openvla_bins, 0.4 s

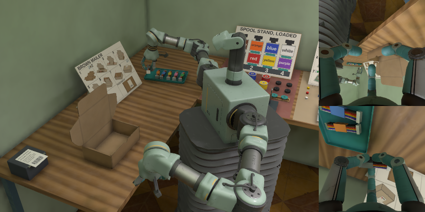R -59 -236 2079, -11 73 68, -56 52 -65, 16, tips 0 -14 144, 10 3 144, -21 11 146. L -38 245 1192, -13 39 91, -74 58 -35, 45, tips 0 31 133, 27 -15 132, -26 -15 133. Base. Camera 1817, -1 -84 -54

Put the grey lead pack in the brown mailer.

116 176 48 128 79 97 3 128 127 128 128 129 128 128 128 128 128 128 128 128 128 128 81 128 128 128 128 128 128 128 128 128 128 128 128
